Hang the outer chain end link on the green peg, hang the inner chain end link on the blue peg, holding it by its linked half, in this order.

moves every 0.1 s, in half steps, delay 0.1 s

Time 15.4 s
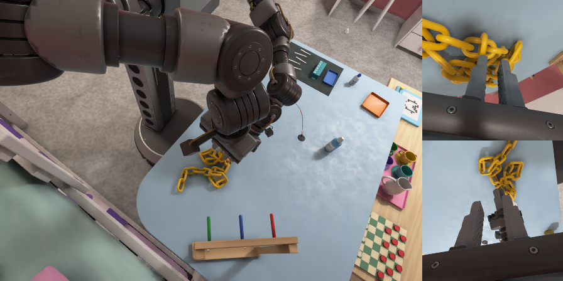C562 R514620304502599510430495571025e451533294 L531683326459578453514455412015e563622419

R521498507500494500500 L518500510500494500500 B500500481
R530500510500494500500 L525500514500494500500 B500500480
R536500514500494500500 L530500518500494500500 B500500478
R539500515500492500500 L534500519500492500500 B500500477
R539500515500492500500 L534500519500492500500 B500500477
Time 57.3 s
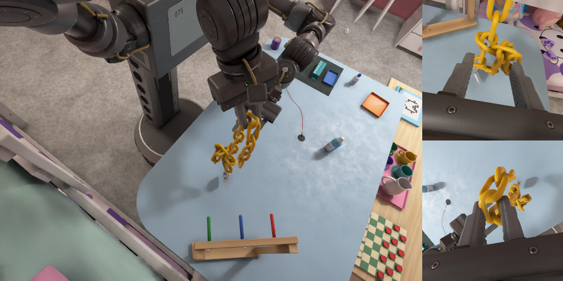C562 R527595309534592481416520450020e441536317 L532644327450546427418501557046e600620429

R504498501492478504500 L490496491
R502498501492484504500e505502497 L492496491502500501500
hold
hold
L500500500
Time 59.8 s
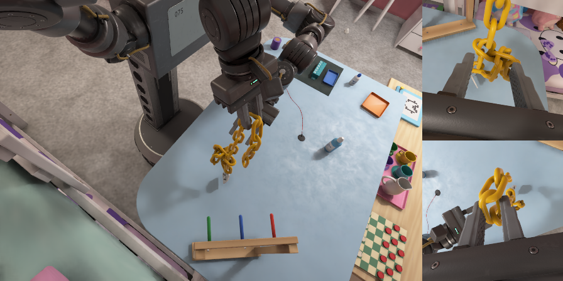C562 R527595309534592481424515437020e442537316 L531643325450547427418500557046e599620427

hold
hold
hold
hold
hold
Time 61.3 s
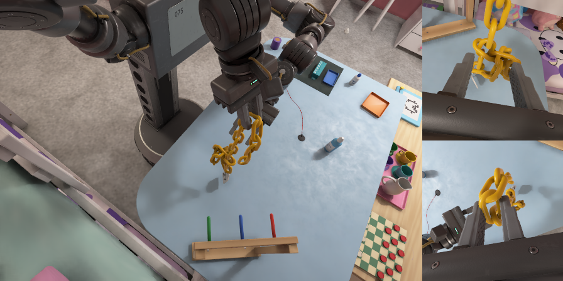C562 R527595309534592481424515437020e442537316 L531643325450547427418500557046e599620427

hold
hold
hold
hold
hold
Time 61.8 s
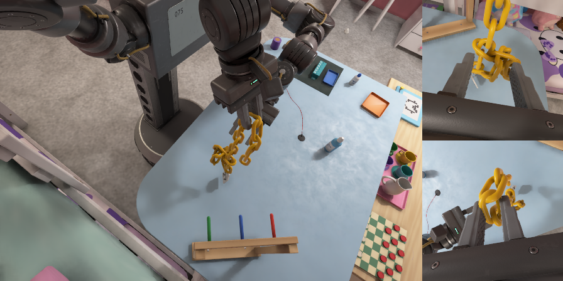C562 R527595309534592481424515437020e442537316 L531643325450547427418500557046e599620427

hold
hold
hold
hold
hold
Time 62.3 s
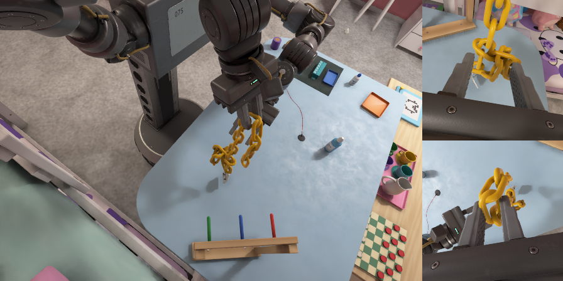C562 R527595309534592481424515437020e442537316 L531643325450547427418500557046e599620427

hold
hold
hold
hold
hold
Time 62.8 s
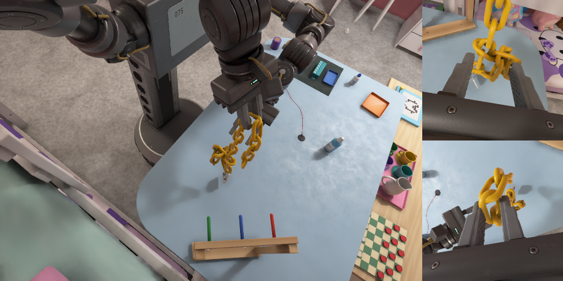C562 R527595309534592481424515437020e442537316 L531643325450547427418500557046e599620427

hold
hold
hold
hold
hold
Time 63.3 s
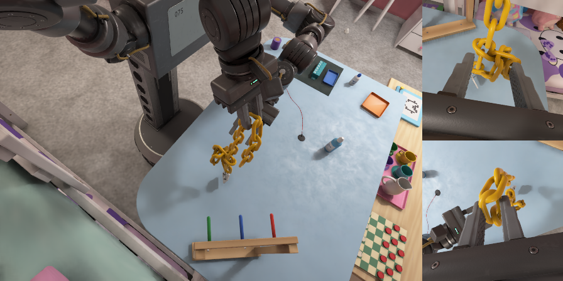C562 R527595309534592481424515437020e442537316 L531643325450547427418500557046e599620427

hold
hold
hold
hold
hold
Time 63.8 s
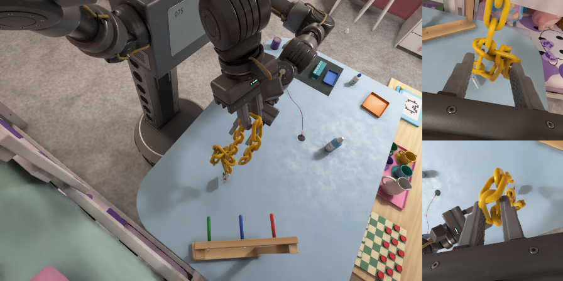C562 R527595309534592481424515437020e442537316 L531643325450547427418500557046e599620427

hold
hold
hold
hold
hold
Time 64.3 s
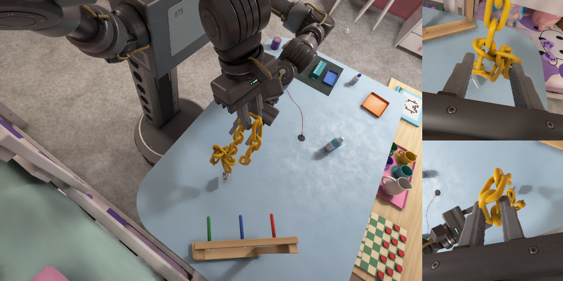C562 R527595309534592481424515437020e442537316 L531643325450547427418500557046e599620427

hold
hold
hold
hold
hold
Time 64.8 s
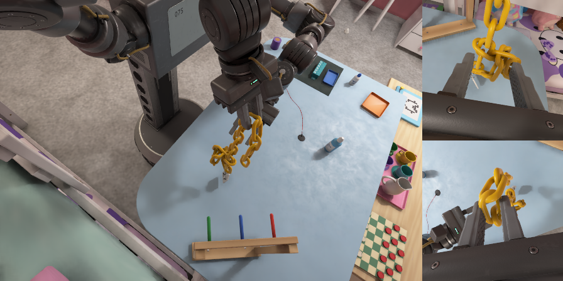C562 R527595309534592481424515437020e442537316 L531643325450547427418500557046e599620427

hold
hold
hold
hold
hold
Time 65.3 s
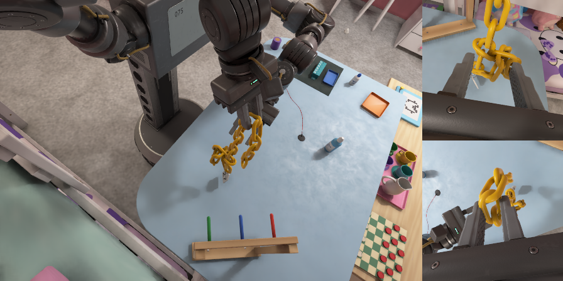C562 R527595309534592481424515437020e442537316 L531643325450547427418500557046e599620427

hold
hold
hold
hold
hold
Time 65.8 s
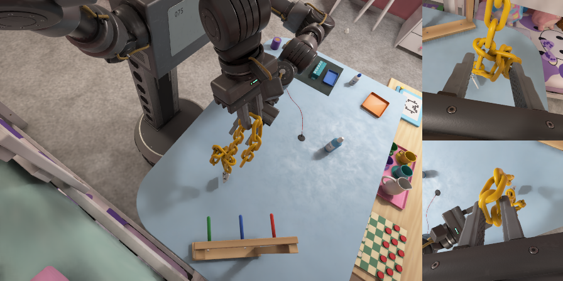C562 R527595309534592481424515437020e442537316 L531643325450547427418500557046e599620427

hold
hold
hold
hold
hold
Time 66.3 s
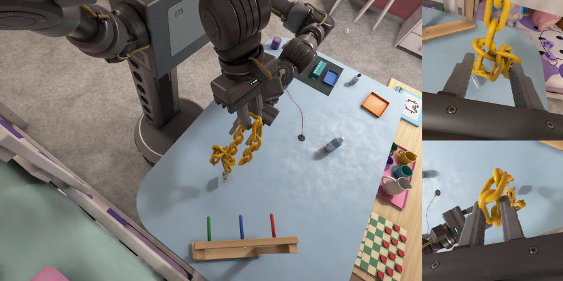C562 R527595309534592481424515437020e442537316 L531643325450547427418500557046e599620427

hold
hold
hold
hold
hold
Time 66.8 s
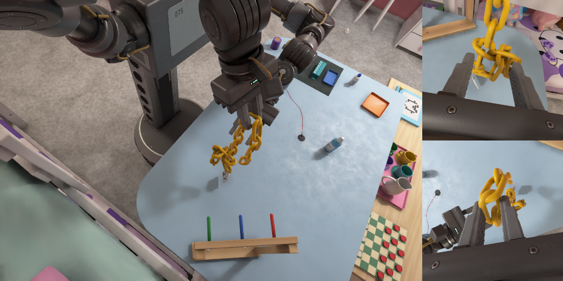C562 R527595309534592481424515437020e442537316 L531643325450547427418500557046e599620427

hold
hold
hold
hold
hold
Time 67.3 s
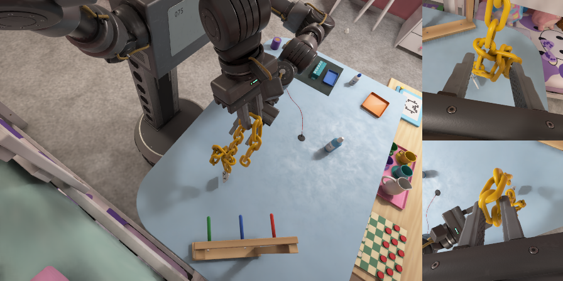C562 R527595309534592481424515437020e442537316 L531643325450547427418500557046e599620427

hold
hold
hold
hold
hold
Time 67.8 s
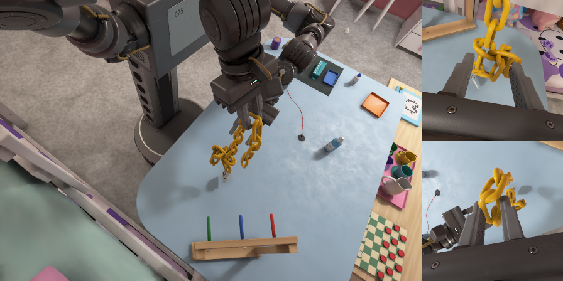C562 R527595309534592481424515437020e442537316 L531643325450547427418500557046e599620427

hold
hold
hold
hold
hold
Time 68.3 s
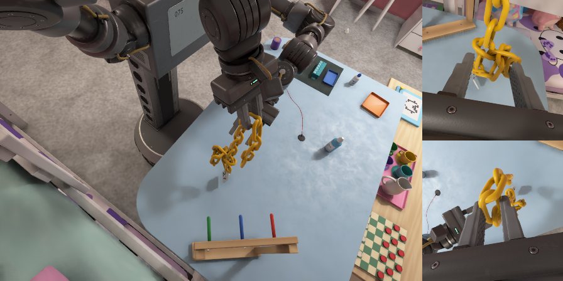C562 R527595309534592481424515437020e442537316 L531643325450547427418500557046e599620427

hold
hold
hold
hold
hold
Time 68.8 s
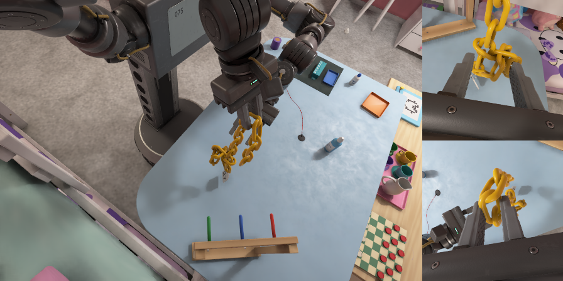C562 R527595309534592481424515437020e442537316 L531643325450547427418500557046e599620427

hold
hold
hold
hold
hold
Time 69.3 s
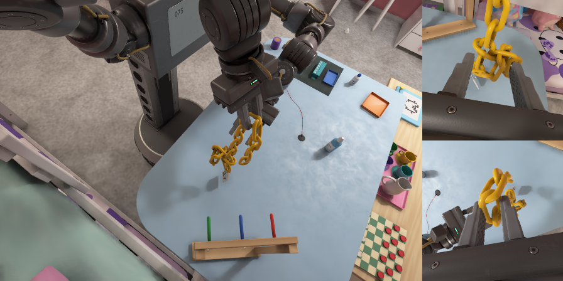C562 R527595309534592481424515437020e442537316 L531643325450547427418500557046e599620427

hold
hold
hold
hold
hold
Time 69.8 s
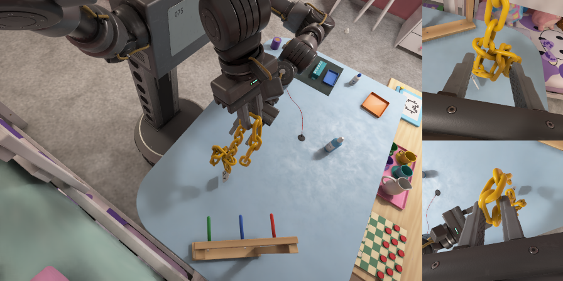C562 R527595309534592481424515437020e442537316 L531643325450547427418500557046e599620427

hold
hold
hold
hold
hold
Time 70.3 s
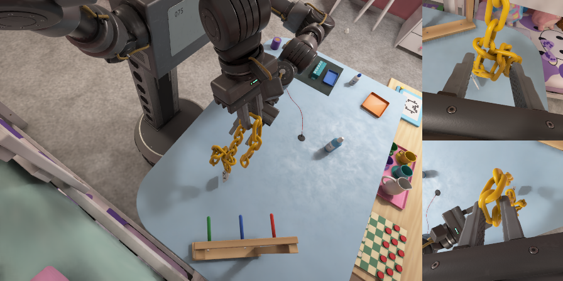C562 R527595309534592481424515437020e442537316 L531643325450547427418500557046e599620427

hold
hold
hold
hold
hold
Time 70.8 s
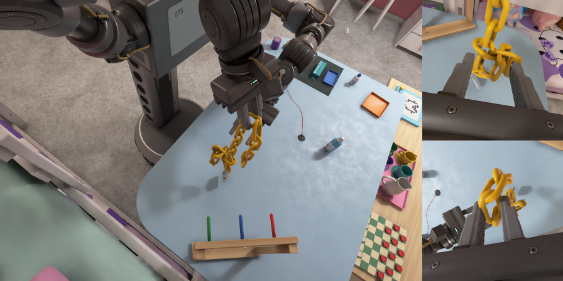C562 R527595309534592481424515437020e442537316 L531643325450547427418500557046e599620427

hold
hold
hold
hold
hold
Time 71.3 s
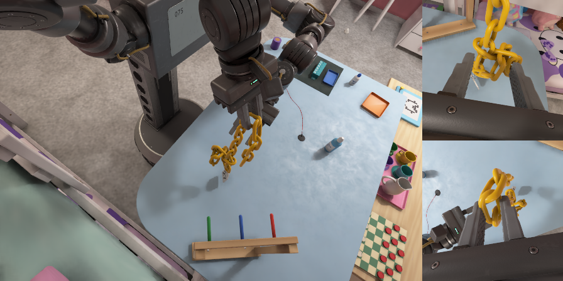C562 R527595309534592481424515437020e442537316 L531643325450547427418500557046e599620427

hold
hold
hold
hold
hold
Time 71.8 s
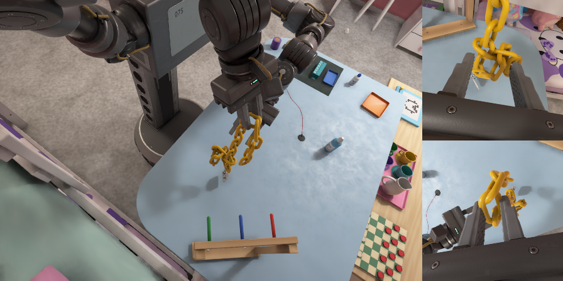C562 R527595309534592481424515437020e442537316 L531643325450547427418500557046e599620427

hold
hold
hold
hold
hold
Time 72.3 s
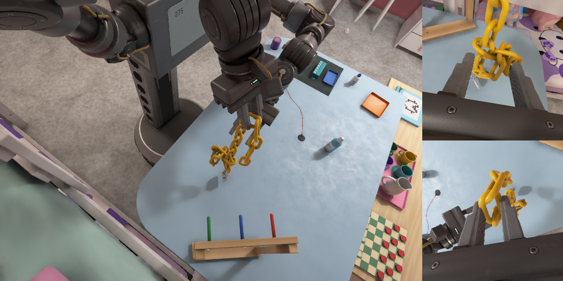C562 R527595309534592481424515437020e442537316 L531643325450547427418500557046e599620427

hold
hold
hold
hold
hold
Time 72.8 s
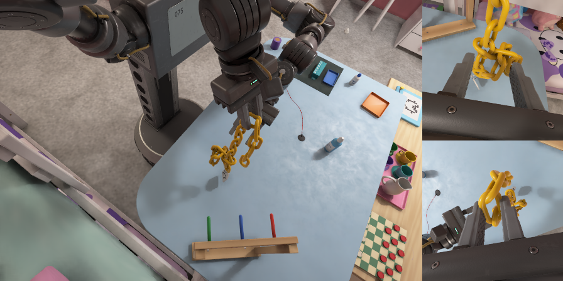C562 R527595309534592481424515437020e442537316 L531643325450547427418500557046e599620427

hold
hold
hold
hold
hold
